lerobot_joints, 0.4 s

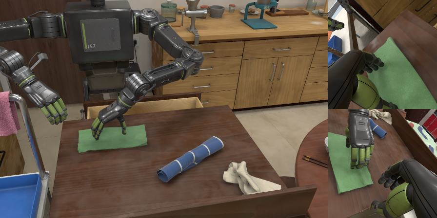R joints 100 61 -103 108 101 -43 0, 480 -174 916, -4 15 -99, 69 71 8, 36, tips 15 21 124, 21 73 126, 4 72 125, -12 73 122, -28 75 109. L joints 72 27 -78 87 94 -59 -39, 486 0 821, 6 -2 -100, 2 100 -1, 84, tips 15 3 124, 21 -96 126, 4 -97 126, -12 -97 121, -28 -97 106. Torso joints 339. Base. Camera 1383 11 1496, -82 17 -54, 20 98 1
{"right_j1.pos": 100.4, "right_j2.pos": 60.9, "right_j3.pos": -102.6, "right_j4.pos": 108.5, "right_j5.pos": 101.4, "right_j6.pos": -43.2, "right_j7.pos": -0.4, "right_grip.pos": 38, "right_thumb_x.pos": 14.9, "right_thumb_y.pos": 21.1, "right_thumb_z.pos": 124.4, "right_index_x.pos": 20.5, "right_index_y.pos": 72.6, "right_index_z.pos": 125.6, "right_middle_x.pos": 3.6, "right_middle_y.pos": 72.4, "right_middle_z.pos": 125.1, "right_ring_x.pos": -12.4, "right_ring_y.pos": 72.8, "right_ring_z.pos": 121.6, "right_little_x.pos": -27.6, "right_little_y.pos": 74.9, "right_little_z.pos": 109.3, "left_j1.pos": 71.9, "left_j2.pos": 27.2, "left_j3.pos": -78.3, "left_j4.pos": 87.3, "left_j5.pos": 93.8, "left_j6.pos": -59.3, "left_j7.pos": -39.4, "left_grip.pos": 87, "left_thumb_x.pos": 14.8, "left_thumb_y.pos": 2.7, "left_thumb_z.pos": 124.5, "left_index_x.pos": 21.4, "left_index_y.pos": -95.6, "left_index_z.pos": 125.8, "left_middle_x.pos": 3.6, "left_middle_y.pos": -96.5, "left_middle_z.pos": 125.7, "left_ring_x.pos": -12.3, "left_ring_y.pos": -96.9, "left_ring_z.pos": 121.4, "left_little_x.pos": -27.5, "left_little_y.pos": -96.9, "left_little_z.pos": 106.2, "t1.pos": 339.1, "forward.pos": 0.0, "left.pos": 0.0, "turn_left.pos": 0.0}

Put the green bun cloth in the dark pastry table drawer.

{"right_j1.pos": 100.5, "right_j2.pos": 60.9, "right_j3.pos": -102.5, "right_j4.pos": 108.5, "right_j5.pos": 101.6, "right_j6.pos": -43.4, "right_j7.pos": -0.4, "right_grip.pos": 38, "right_thumb_x.pos": 15.1, "right_thumb_y.pos": 20.3, "right_thumb_z.pos": 123.9, "right_index_x.pos": 20.5, "right_index_y.pos": 72.6, "right_index_z.pos": 125.6, "right_middle_x.pos": 3.6, "right_middle_y.pos": 72.5, "right_middle_z.pos": 125.0, "right_ring_x.pos": -12.1, "right_ring_y.pos": 72.6, "right_ring_z.pos": 121.6, "right_little_x.pos": -27.7, "right_little_y.pos": 75.1, "right_little_z.pos": 109.3, "left_j1.pos": 72.5, "left_j2.pos": 27.5, "left_j3.pos": -79.6, "left_j4.pos": 87.4, "left_j5.pos": 94.5, "left_j6.pos": -58.3, "left_j7.pos": -39.6, "left_grip.pos": 88, "left_thumb_x.pos": 14.9, "left_thumb_y.pos": 3.1, "left_thumb_z.pos": 124.4, "left_index_x.pos": 21.4, "left_index_y.pos": -95.4, "left_index_z.pos": 125.7, "left_middle_x.pos": 3.7, "left_middle_y.pos": -96.7, "left_middle_z.pos": 125.7, "left_ring_x.pos": -12.2, "left_ring_y.pos": -97.1, "left_ring_z.pos": 121.4, "left_little_x.pos": -27.5, "left_little_y.pos": -97.2, "left_little_z.pos": 105.9, "t1.pos": 337.7, "forward.pos": -0.1, "left.pos": 0.0, "turn_left.pos": 0.0}
